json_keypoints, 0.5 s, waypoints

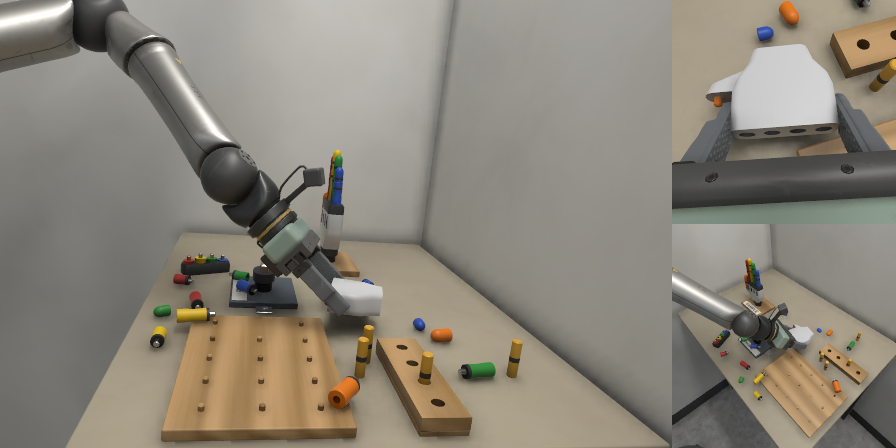R 706 -28 44, 72 -21 -66, -22 -97 6, 79. Base. Camera 577 -678 281, 17 96 -20, 98 -15 10
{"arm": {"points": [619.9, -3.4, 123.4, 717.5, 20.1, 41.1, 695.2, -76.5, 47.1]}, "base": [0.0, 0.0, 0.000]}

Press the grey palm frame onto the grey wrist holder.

{"arm": {"points": [638.1, 64.4, 186.6, 683.4, 48.0, 67.9, 654.6, -29.7, 101.3]}, "base": [0.0, -0.2, 0.000]}
